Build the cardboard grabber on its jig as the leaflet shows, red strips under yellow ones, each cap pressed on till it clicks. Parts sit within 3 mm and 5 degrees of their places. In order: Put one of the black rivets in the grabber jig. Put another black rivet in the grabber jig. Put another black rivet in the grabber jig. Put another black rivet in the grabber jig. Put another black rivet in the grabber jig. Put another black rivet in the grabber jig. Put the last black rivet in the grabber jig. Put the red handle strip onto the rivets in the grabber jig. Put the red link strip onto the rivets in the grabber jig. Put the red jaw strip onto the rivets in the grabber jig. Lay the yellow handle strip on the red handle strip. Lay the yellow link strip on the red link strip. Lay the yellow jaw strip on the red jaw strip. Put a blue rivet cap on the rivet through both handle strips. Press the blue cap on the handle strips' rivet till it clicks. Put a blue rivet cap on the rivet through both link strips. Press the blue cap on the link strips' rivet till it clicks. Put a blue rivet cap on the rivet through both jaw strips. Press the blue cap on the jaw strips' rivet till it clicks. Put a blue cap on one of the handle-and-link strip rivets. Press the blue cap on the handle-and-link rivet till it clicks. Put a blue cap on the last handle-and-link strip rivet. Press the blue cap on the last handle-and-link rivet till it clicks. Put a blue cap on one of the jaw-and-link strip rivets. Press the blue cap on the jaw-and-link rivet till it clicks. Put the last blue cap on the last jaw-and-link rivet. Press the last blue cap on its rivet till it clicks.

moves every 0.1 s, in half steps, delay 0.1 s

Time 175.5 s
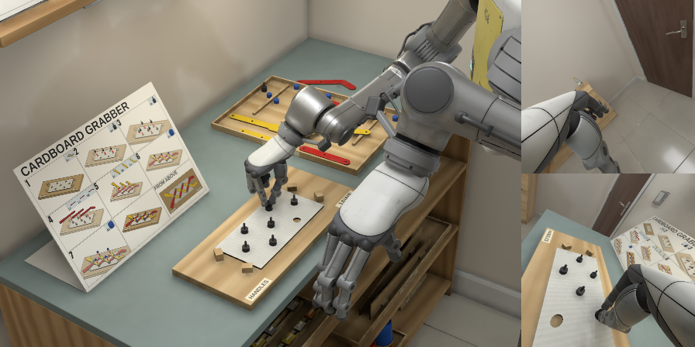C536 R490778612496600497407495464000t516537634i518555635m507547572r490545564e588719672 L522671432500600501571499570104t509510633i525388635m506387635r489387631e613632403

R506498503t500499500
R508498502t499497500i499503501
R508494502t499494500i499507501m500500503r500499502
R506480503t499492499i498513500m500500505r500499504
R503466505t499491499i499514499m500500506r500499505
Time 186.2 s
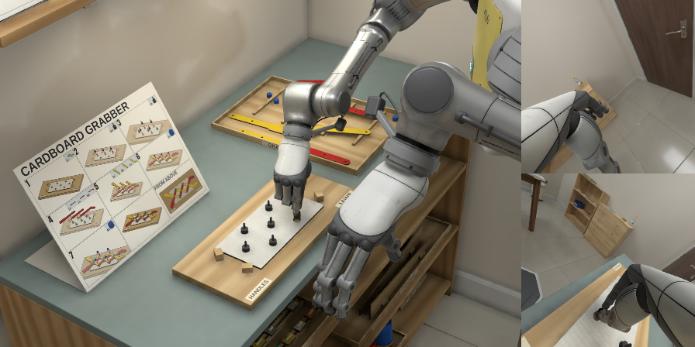C536 R507775601498600494469493405000t517540634i518557636m507547572r490545564e571696687 L522671432500600501571499570104t509510633i525388635m506387635r489387631e613632404

hold
hold
R503498501
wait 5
R501502502498500501500
R500506500
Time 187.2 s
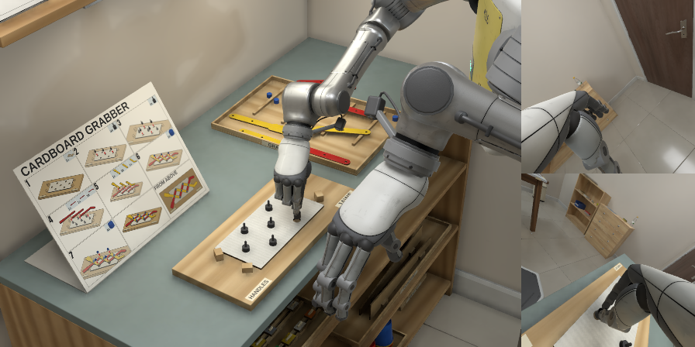C536 R507775601498600494470493405000t517540634i518557636m507547572r490545564e570695688 L522671432500600501571499570104t509510633i525388635m506387635r489387631e613632404

R502508499
R502506499
R503508501
R503510501
hold
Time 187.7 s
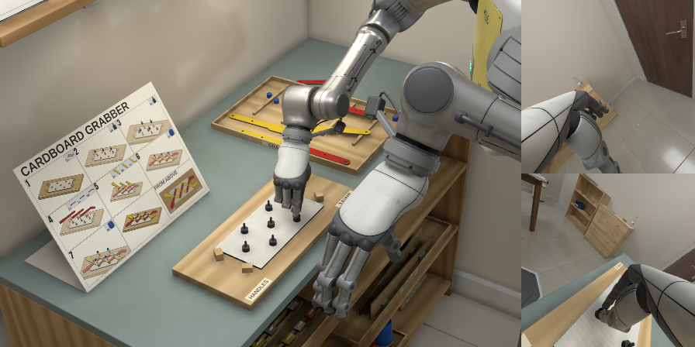C536 R507777601498600493470493405000t517540634i518557636m507547572r490545564e570696687 L522671432500600501571499570104t509510633i525388635m506387635r489387631e613632404

hold
hold
Rt500502499i500498499
R501498502t500499500i500499500
Ri500501500
Rt500499500
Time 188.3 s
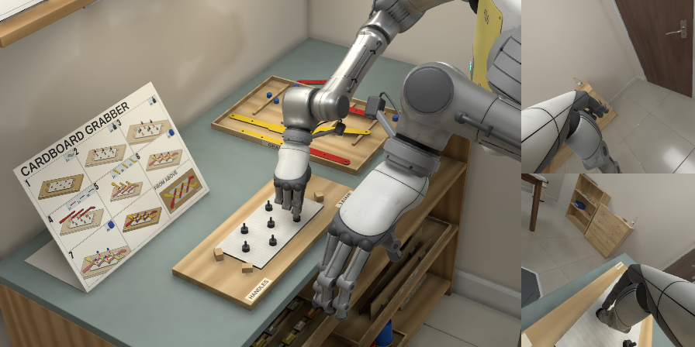C536 R506778601497600493470493405000t517539634i518558636m507547572r490545564e570697687 L522671432500600501571499570104t509510633i525388635m506387635r489387631e613632403

Rt500499500i500501500
R504498503t500499500i500502500
Rt499496500i499505500
R502494503t499492500i499511500m500500502r500499504
R502480503t498489500i498513500r500499505
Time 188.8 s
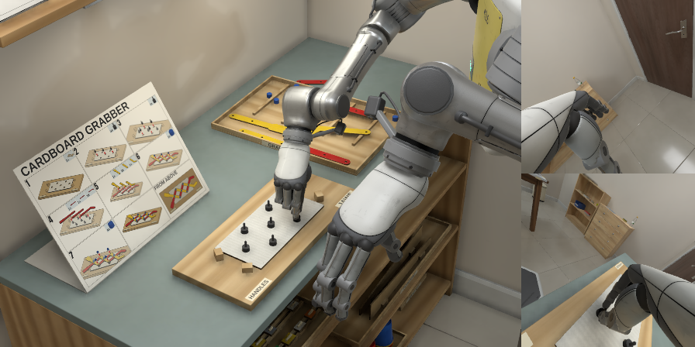C536 R507778601497600493470493405002t516536634i517561636m507547572r490545564e570697687 L522671432500600501571499570104t509510633i525388635m506387635r489387631e613632404

R503464505t498488500i499514500m500500502r500499506
R510448517500502500500t498488500i499513500m500500502
R516442537t499491500i500510500m499500502
R523452567500504500500t499495500m499500502r500500501
R531472588500506500500t500499500m500500505
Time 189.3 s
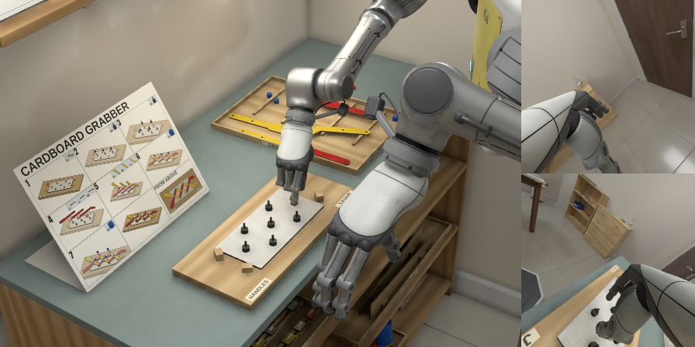C536 R508767607497600493469493405028t513520634i516580636m507547576r490544570e573690692 L522671432500600501571499570104t509510633i525388635m506387635r489387631e613632404

R536490601500506500500t500501500m500499504
R537496603500506500500m500500502
R537500603502506499500m500500501
R537500603501506497500
R536500601501506497500
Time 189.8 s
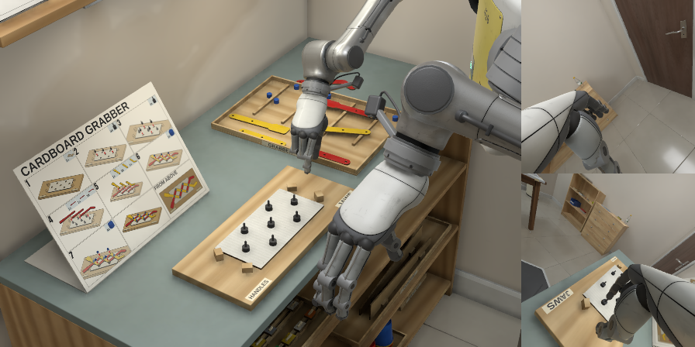C536 R517765632496600494464493407028t514520634i516582636m507547580r490544571e584671703 L522670433500600501571499570104t509510633i525388635m506387635r489387631e613632404

R536498601502506499500
R536498601502506499500
R536498601502506499500
R536500601501506497500
R536500601499506498500
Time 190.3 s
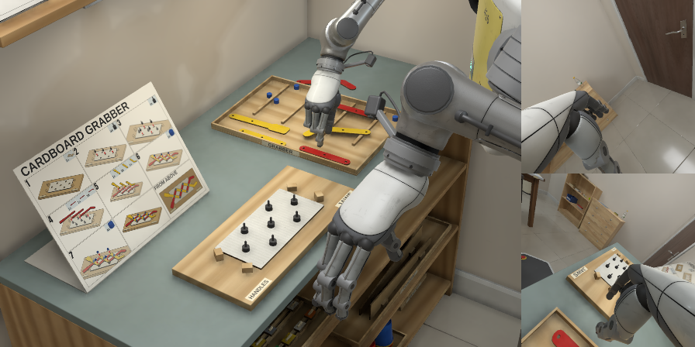C536 R526765659497600495458494409028t514520634i516582636m507547580r490544571e594656707 L522670433500600501571499570104t509510633i525388635m506387635r489387631e613632403

R536500601500506500500
R536500601502506499500
R536498601502506499500
R536500601502506499500
R536500601502506499500e516496500
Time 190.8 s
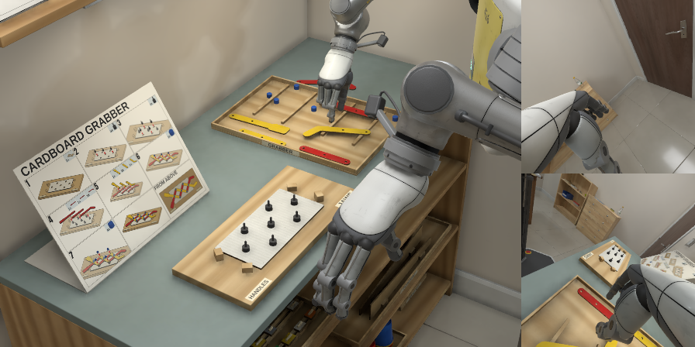C536 R535765685497600496453494412028t514520634i516582636m507547580r490544571e603652708 L522670433500600501571499570104t509510633i525388635m506387635r489387631e613632403

R536500601501506497500e509502500
R534500602501506497500e506508499
R534506598502506499500
R531524588502506499500
R526542572502506499500
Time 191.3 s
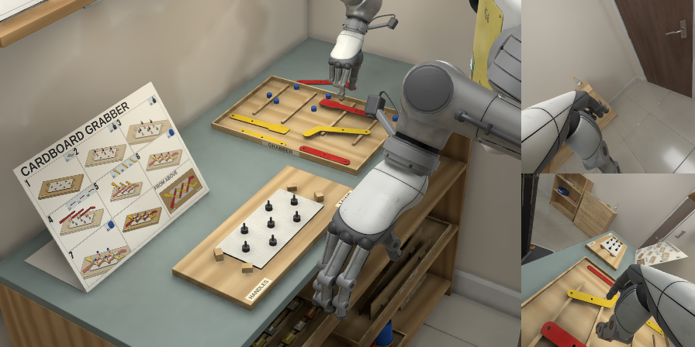C536 R544766712497600496448495414028t514520634i516582636m507547580r490544571e607654708 L522670433500600501571499570104t509510633i525388635m506387635r489387631e613632403

R517552548
R510556526502504499500
R504550511
R502536503
R501518497
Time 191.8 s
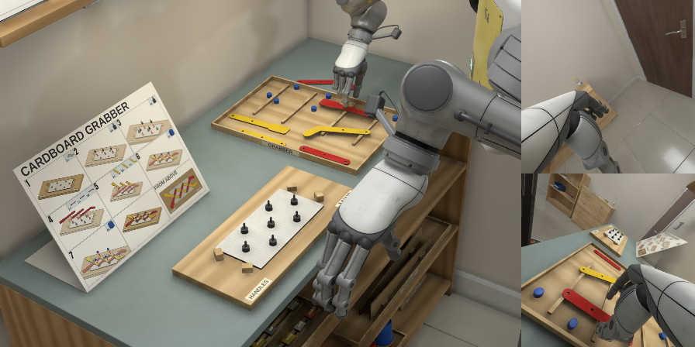C536 R547779721498600496445495416028t514520634i516582636m507547580r490544571e605669705 L522670433500600500571500570104t509510633i525388635m506387635r489387631e613632403

hold
R502498499
hold
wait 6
R501498497
hold
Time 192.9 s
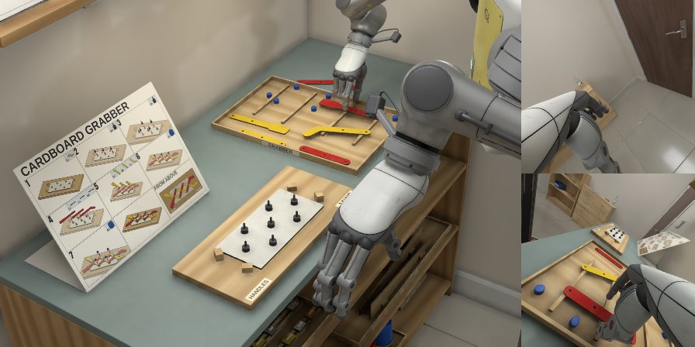C536 R547781721498600497445496416028t514520634i516582636m507547580r490544571e604671704 L522670433500600500571500570104t509510633i525388635m506387635r489387631e613632403

hold
hold
R503506494t501503500i500496500
R506514490t501505500i500494500
R507518492i500494500e496512497
R505516497t501504500i500494500e492512498
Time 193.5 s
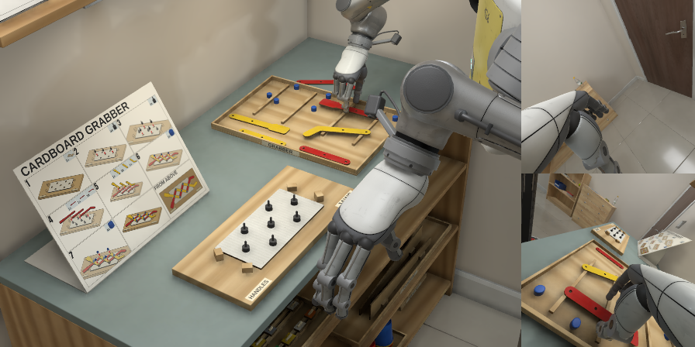C536 R547782720498600497446496416024t514522634i516579636m507547580r490544571e604672704 L522670433500600500571500570104t509510633i525388635m506387635r489387631e613632403

R503512498t501503500i500494500
R502506499t501503500i500494499
R502502499t500503500i500494499
Rt500503500i500494500
Rt501504500i500496500
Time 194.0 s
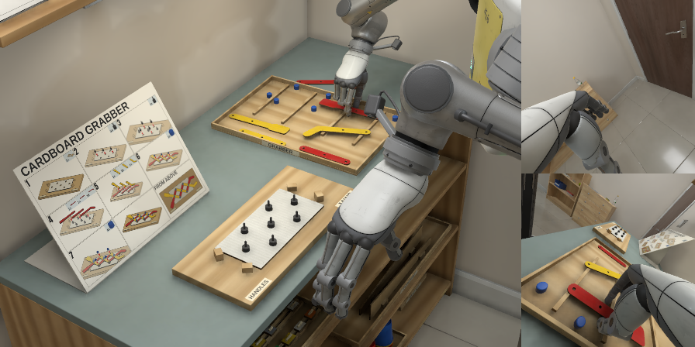C536 R548785720498600497445496416015t515527634i517570635m507547580r490544571e603674704 L522670433500600500571500570104t509510633i525388635m506387635r489387631e613632403

Ri500496500
Rt501504500i501495500
Rt500501500i500498500
Rt500505499i501495498m500500499r500500499
Rt500510497i501491496m500500496r500500497
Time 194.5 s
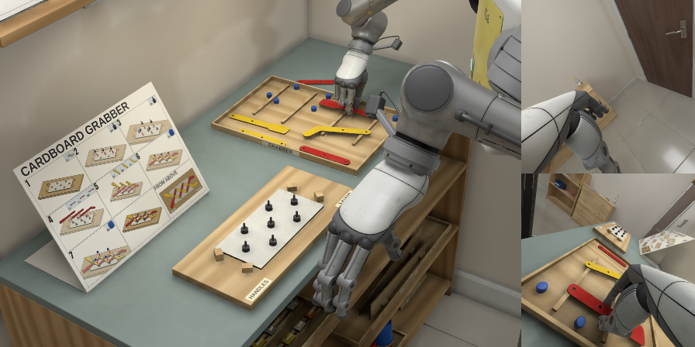C536 R548785720498600497446496416010t515530634i517566636m507547580r490544571e603674704 L522670433500600500571500570104t509510633i525388635m506387635r489387631e613632403

R502496499t501511497i502490496
R502478499500498500500t501512497i502490497r500500497
R501454497500494500500t501511497m500500497r500500497
R497430490500484500500t501511497m500500497r500500497
R493418479500472500500t501511497i501490497m500500497r500500497
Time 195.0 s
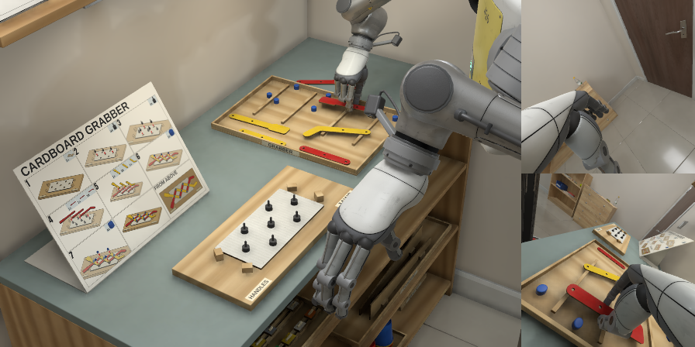C536 R548781720498600497447496415008t515531634i518565635m507547576r490544567e605671705 L522670433500600500571500570104t509510633i525388635m506387635r489387631e613632403

R482424455500464500500t501510498m500500497r500501497e489436513
R470440430498462501500
R460464412498462501500t501510498i501489497m500500497r500501497
R458486404499460498500
R457496402499460498500t501511497m500500497r499501498
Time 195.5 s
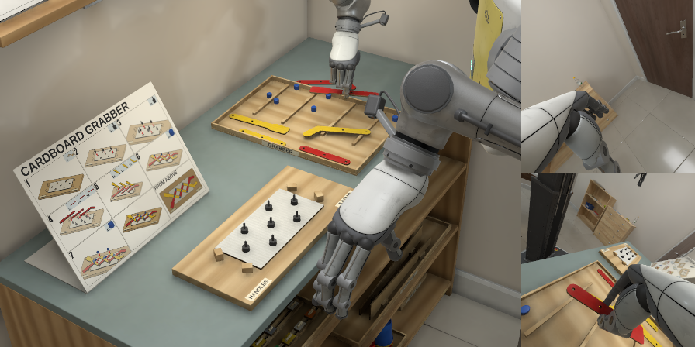C536 R541765707498600497474496403009t515531634i517564635m507547572r490545563e603657707 L522670433500600500571500570104t509510633i525388635m506387635r489387631e613632403

R457498402500462500500
R457498402500462500500e455524493
R457498402500462500500t501511497m500501498r500501499
R456496403498460501500
R457498402498460501500
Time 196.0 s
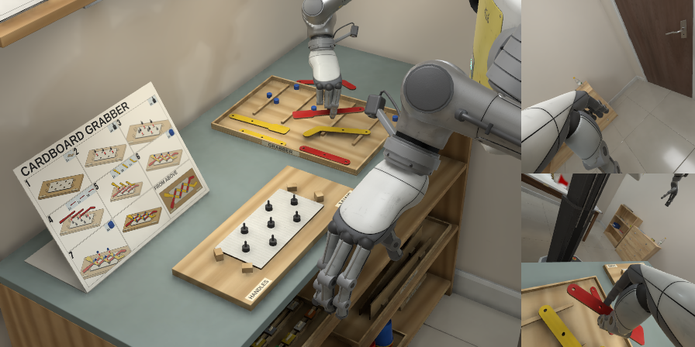C536 R530765682500600497509497400009t515531634i517564635m507548569r489546561e592663706 L522670433500600500571500570104t509510633i525388635m506387635r489387631e613632403

R457498402500462500500
R457498402500462500500
R456498403500462500500e424540469
R456498403500462500500
R456498403501462502500
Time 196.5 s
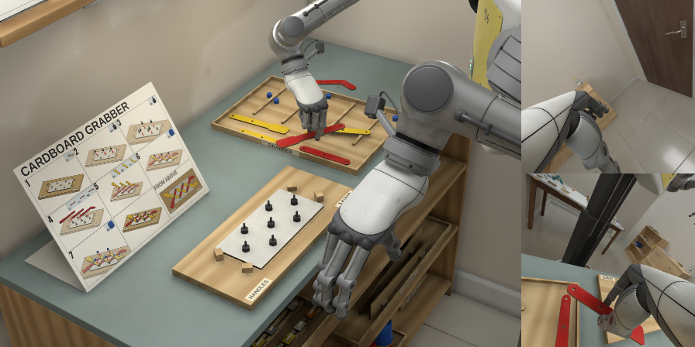C536 R518765657502600497543496410009t515531634i517564635m507548567r489546560e576674700 L522670433500600500571500570104t509510633i525388635m506387635r489387631e613632404

R457498402501460502500
R457498402500460500500
R458498404500462500500
R457498405498462501500
R456498403498462501500
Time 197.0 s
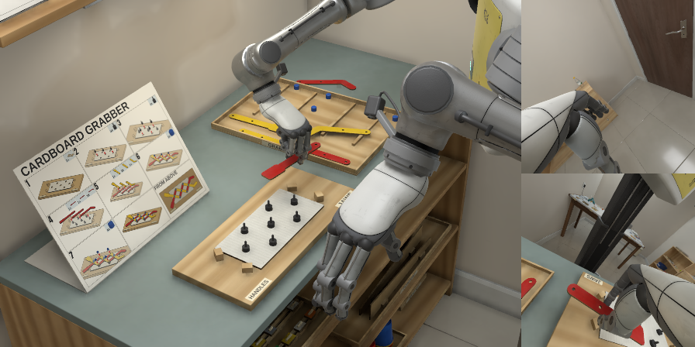C536 R506765632502600498571497430009t515531634i517564635m507548567r489546560e555684687 L522670432500600500571500570104t509510633i525388635m506387635r489387631e613632404

R457498402500462500500e412516416
R458498404501462502500
R457498405501460502500
R457498405499460503500
R458498404501462502500
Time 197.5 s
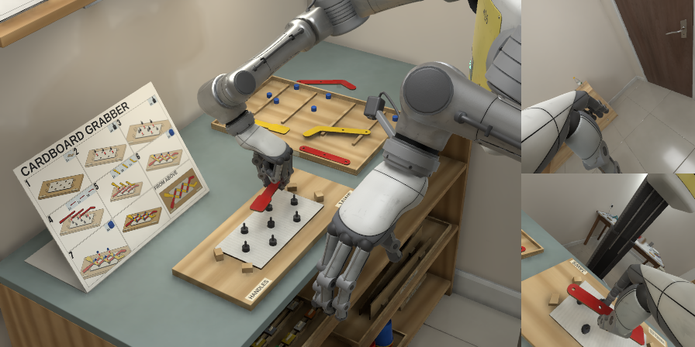C536 R495765607503600498591497459009t515531634i517564635m507548567r489546560e533689665 L522671432500600500571499570104t509510633i525388635m506387635r489387631e614632404

R458498404501462502500
R458502407501462502500
R460508412498464501500
R468522431499468503500
R478534448499474503500
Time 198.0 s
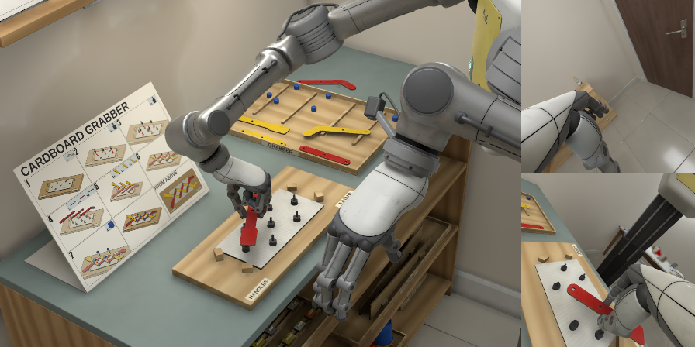C536 R483766582503600499600497492009t515531634i517564635m507548567r489546560e518689634 L522671432500600501571499570104t509510633i525388635m506387635r489387631e614632404

R489538472501484502500
R496534489
R500522500
hold
hold
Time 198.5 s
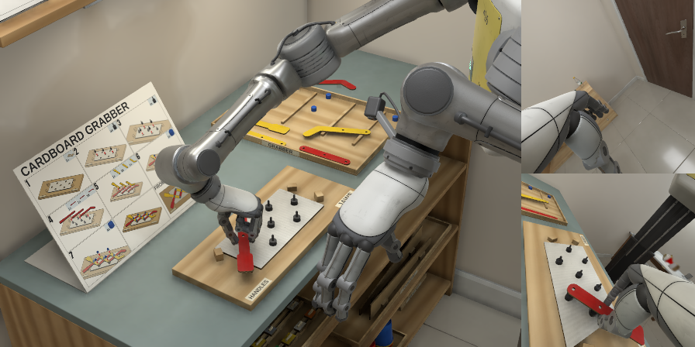C536 R480774574503600500600497505009t515531634i517564635m507548567r489546560e516691618 L522671432500600501571499570104t509510633i525388635m506387635r489387631e613632404

hold
hold
hold
R502498503
R503498505
hold
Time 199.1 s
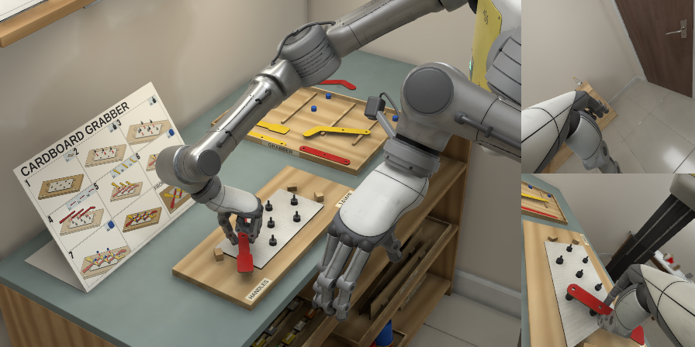C536 R479774574503600500600497504009t515531634i517564635m507548567r489546560e516691618 L522671432500600501571499570104t509510633i525388635m506387635r489387631e614632404

hold
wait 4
R506500499498500501500
R511504496496498500500
R511506499
R505506502
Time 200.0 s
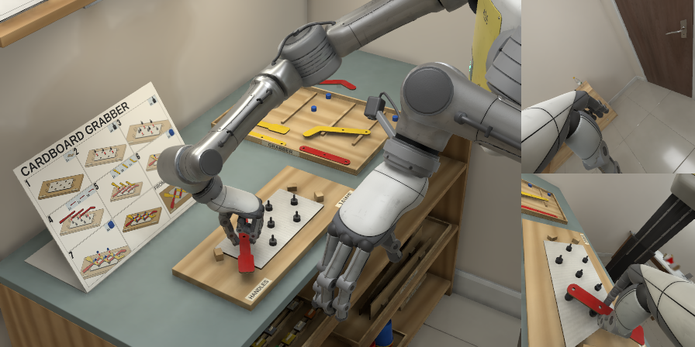C536 R480775574502600499600498505009t515531634i517564635m507548567r489546560e516692619 L522671432500600501571499570104t509510633i525388635m506387635r489387631e614632404

R504506503
R503506501
R503510501
R501514502
R502516503
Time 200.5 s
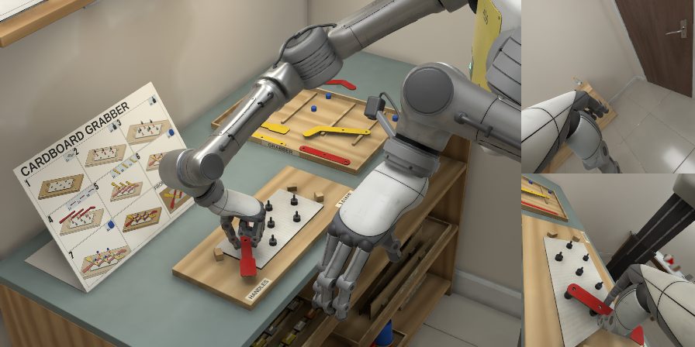C536 R481777574503600498600497505009t515531634i517564635m507548567r489546560e517693618 L522671432500600501571499570104t509510633i525388635m506387635r489387631e614632404

R504514503
hold
hold
hold
Rt500508498i501492497
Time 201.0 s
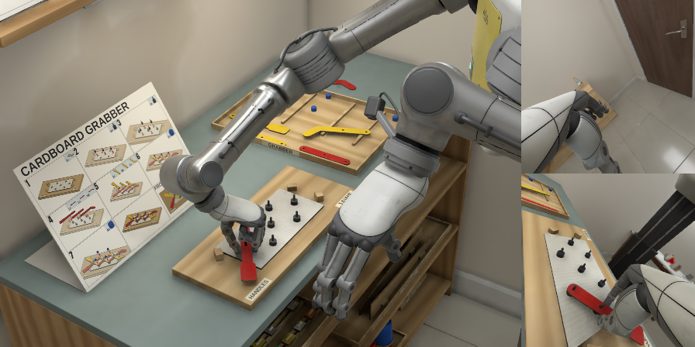C536 R481780574503600498600497505009t515531634i517564635m507548567r489546560e518694616 L522671432500600501571499570104t509510633i525388635m506387635r489387631e613632404

Rt500503499i500497499
R501496502t500499500i500501500
hold
Rt500499500i500501500
R500496500i500501500
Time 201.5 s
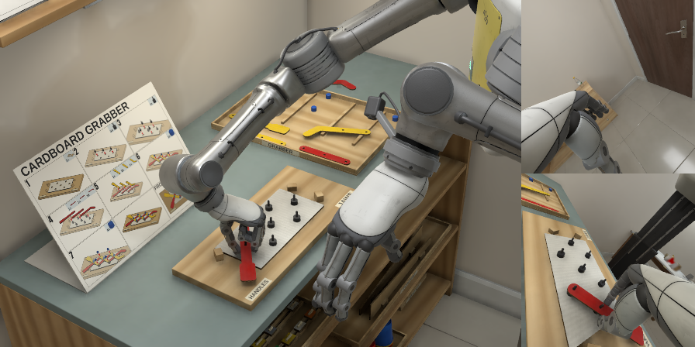C536 R481780574503600498600497505011t515530634i517566636m507548567r489546560e517694616 L522671432500600501571499570104t509510633i525388635m506387635r489387631e613632404

R498490501t500497500i500503500
R499482503t499496500i499507500m500499503r500499503
R502468503m500499504r500499506e488482516
R505454504t500499500m500499509
R508446518500506500500t500501500m499501506r500499506
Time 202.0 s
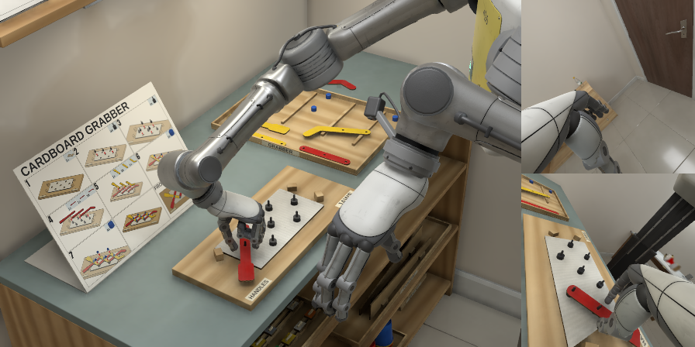C536 R480776574503600498600497505018t515526634i516572636m507547570r489546563e516692617 L522671432500600501571499570104t509510633i525388635m506387635r489387631e613632404

R515446531500514500500t500502500m500500504r500499505
R522460547500526500500m500500502r500498505
R527474556499534498500m500500502
R529488564499536498500m500500502
R529496564499538498500m499500502
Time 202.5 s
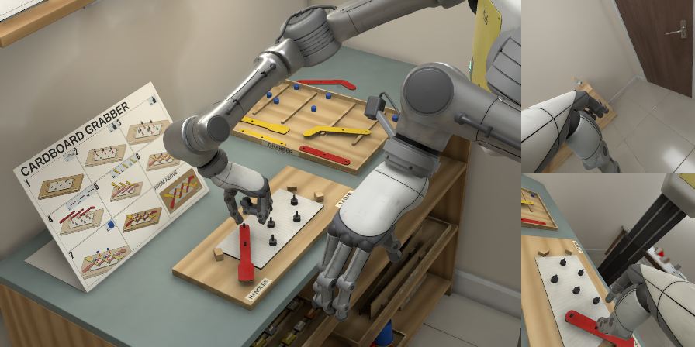C536 R484765582502600498599498489017t515527634i516574636m507547576r489543571e518689637 L522671432500600501571499570104t509510633i525388635m506387635r489387631e613632404

R529498564500538500500m500500502
R526498563500538500500m500500502
R528498562500538500500m500500502
R529500564499538498500e547496572
R529500564500536500500
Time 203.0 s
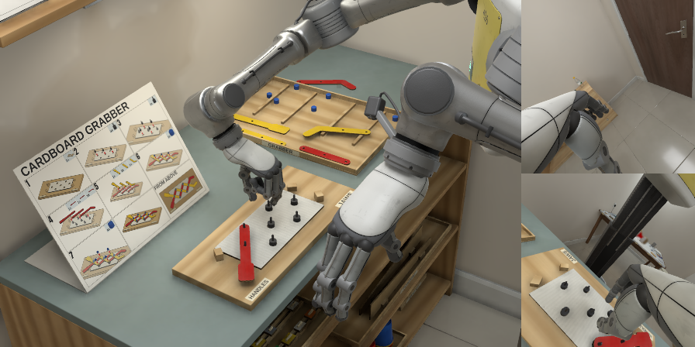C536 R490765598501600498590498457017t515528634i516574636m507547579r489543571e530691659 L522671432500600501571499570104t509510633i525388635m506387635r489387631e614632404

R527500565500536500500
R528500562500536500500
R528498562500538500500
R528498562500538500500
R529500564500538500500
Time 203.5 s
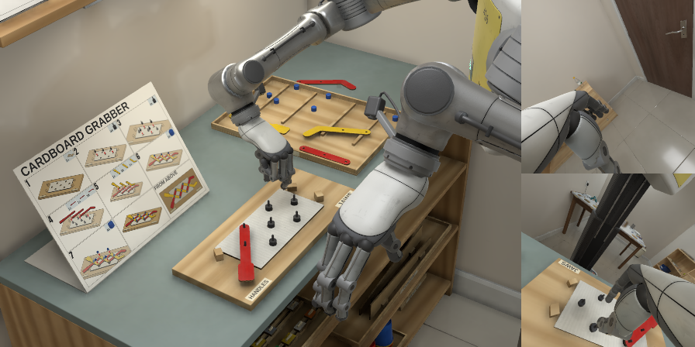C536 R497765614500600498571499430017t515528634i516574636m507547580r489543571e545689676 L522671432500600501571499570104t509510633i525388635m506387635r489387631e614632404

R528500562500536500500
R528500562500536500500
R528498562500538500500
R528500562500538500500
R528500562500536500500
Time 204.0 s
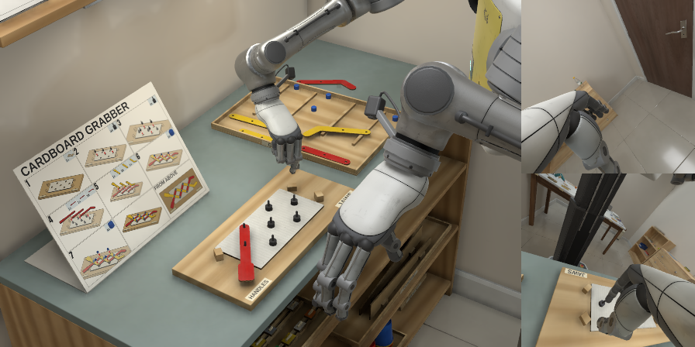C536 R503765630500600499544499410017t515528634i516574636m507547580r489543571e562685690 L522671432500600501571499570104t509510633i525388635m506387635r489387631e614632404

R528500562500536500500e557470537
R528498562500538500500
R528498562500538500500
R527498561500536500500
R527500561500536500500
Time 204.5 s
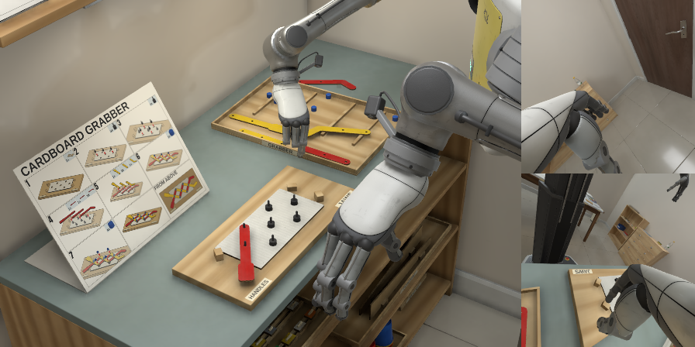C536 R510765647500600499511499401017t515528634i516574636m507547580r489543571e578678699 L522670433500600501571499570104t509510633i525388635m506387635r489387631e613632404

R528500560500538500500
R529500561500538500500
R528504560501538502500
R526512559501536502500
R525524553500536500500
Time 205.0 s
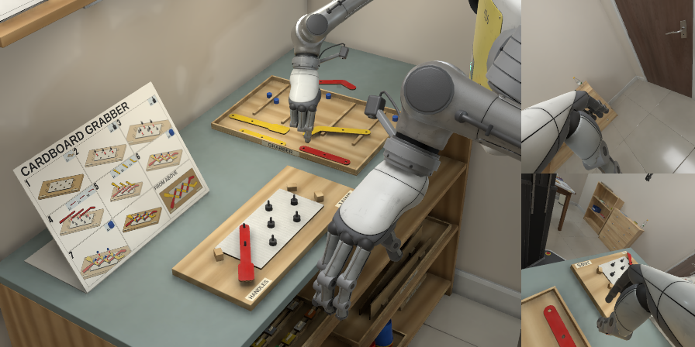C536 R517765662499600499478499402017t515528634i516574636m507547580r489543571e592670704 L522670433500600501571499570104t509510633i525388635m506387635r489387631e613632404

R522536547502536499500
R517548534502536499500
R512554521500534500500e513518495
R508550510500522500500
R504538503
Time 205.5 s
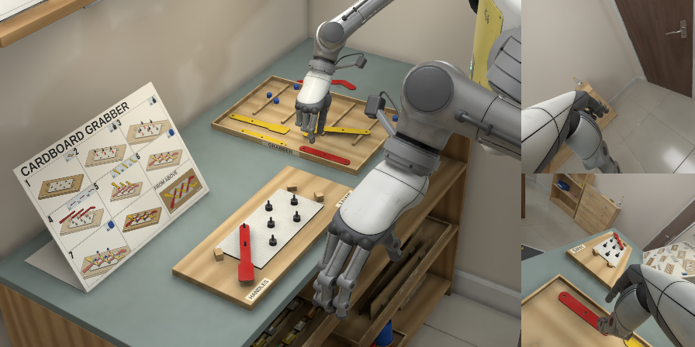C536 R522775673500600499448499414017t515528634i516574636m507547580r489543571e599670705 L522670433500600501571499570104t509510633i525388635m506387635r489387631e613632403

R502520499
R502506499
hold
hold
hold
hold
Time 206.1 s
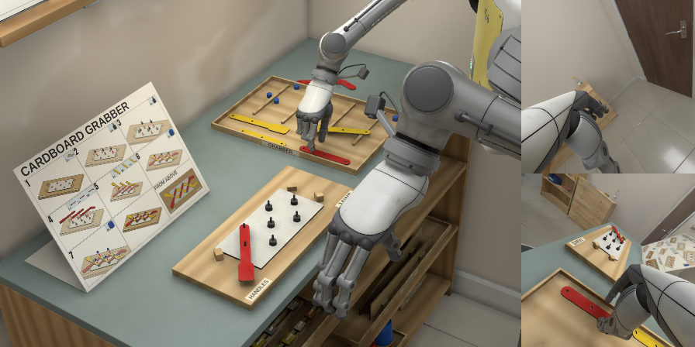C536 R522781673500600500445500416017t515528634i516574636m507547580r489543571e599674704 L522670433500600500571499570104t509510633i525388635m506387635r489387631e613632403

hold
R501498497
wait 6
R518504515510500494500
R531510526517500490500
R527514519514500492500
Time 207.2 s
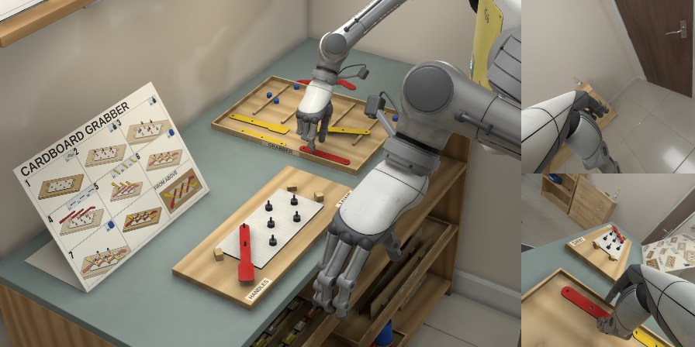C536 R523781674502600502445503416017t515528634i516574636m507547580r489543571e599673704 L522670433500600500571499570104t509510633i525388635m506387635r489387631e613632403

R513514507
R503510501
R503506501
R505502504
R509502509
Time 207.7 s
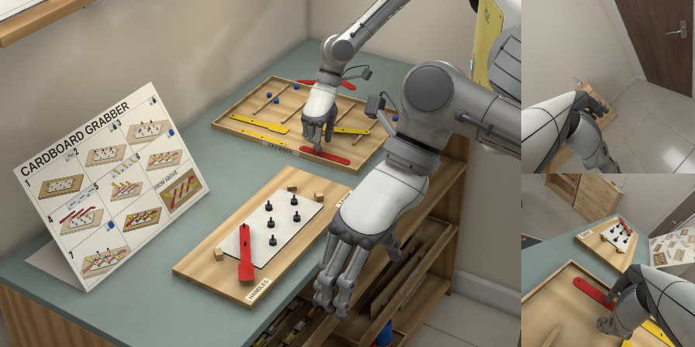C536 R526784677505600508446509417016t515528634i516573635m507547580r489543571e599673704 L522670433500600501571499570104t509510633i525388635m506387635r489387631e613632403

R511502512
R512502514
R510502515i501498500
R510502515
R510502515
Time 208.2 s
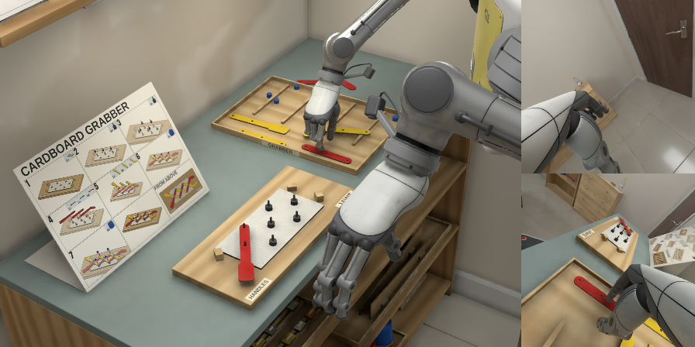C536 R528784679505600508445509417017t515528634i516575636m507547580r489543571e600672704 L522670432500600501571499570104t509510633i525388635m506387635r489387631e613632403

R511502512
R508498507i500498499
R505492504
R503482501
R499476498i499501500
